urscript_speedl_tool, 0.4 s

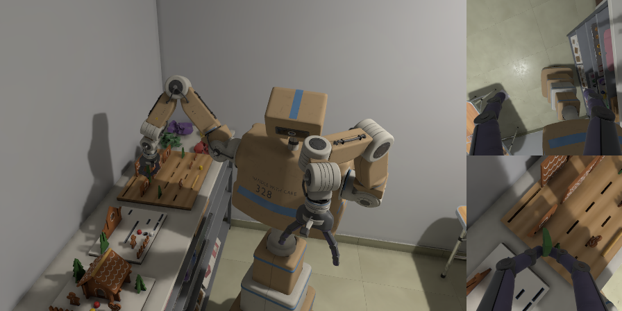R -362 940 1379, -17 93 32, 87 -1 49, 1, tips 0 -8 145, 0 9 146. L 219 695 681, 0 100 0, -88 0 47, 126, tips 0 75 146, 0 -74 147. Base. Camera 1094, 2 51 86, 100 -3 0

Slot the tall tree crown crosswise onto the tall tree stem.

speedl(in_tool([-0.129, -0.172, -0.102, 0.19, 0.01, -0.50]), a=5) # right
rq_move(255) # right
set_thumb([0.000, 0.000, 0.000]) # right
set_index([0.000, 0.000, 0.000]) # right
speedl(in_tool([0.000, 0.001, -0.001, 0.00, 0.00, 0.00]), a=5) # left
rq_move(0) # left
set_thumb([0.000, 0.000, 0.000]) # left
set_index([0.000, 0.000, 0.000]) # left
set_base([0.000, 0.000, 0.000])
